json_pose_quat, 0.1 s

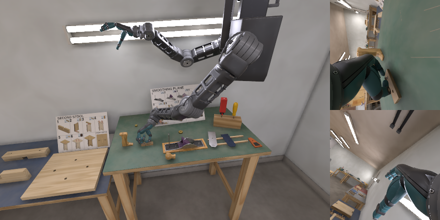R 720 126 648, 75 34 -57, 52 24 82, 96, tips 15 -12 123, 21 106 124, 4 106 125, -13 107 122. L 538 242 14, -28 65 -70, -92 -39 0, 7, tips 18 -31 106, 18 -63 108, 7 -43 74, -10 -41 66. Base. Camera 138 926 680, 29 -83 -47, -95 -30 -5
{"right": {"position": [0.720, 0.126, 0.648], "rotation": [0.250, 0.477, 0.747, 0.390], "gripper": 0.096, "thumb": [0.015, -0.012, 0.123], "index": [0.021, 0.106, 0.124], "middle": [0.004, 0.106, 0.125], "ring": [-0.013, 0.107, 0.122]}, "left": {"position": [0.538, 0.242, 0.014], "rotation": [0.212, -0.770, 0.508, 0.322], "gripper": 0.007, "thumb": [0.018, -0.031, 0.106], "index": [0.018, -0.063, 0.108], "middle": [0.007, -0.043, 0.074], "ring": [-0.010, -0.041, 0.066]}, "base": [0.000, 0.000, 0.000]}

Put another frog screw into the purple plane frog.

{"right": {"position": [0.720, 0.127, 0.648]}, "left": {"position": [0.538, 0.244, 0.013], "rotation": [0.145, -0.807, 0.531, 0.216]}}
